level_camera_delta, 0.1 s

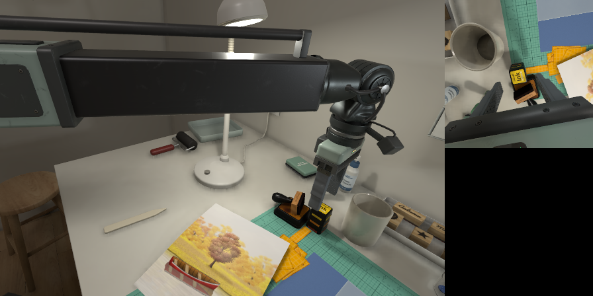R 248 340 397, 0 100 0, -75 0 -66, 70. Camera 438, 2 49 87, 100 -5 0

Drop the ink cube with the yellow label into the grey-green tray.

R500518500
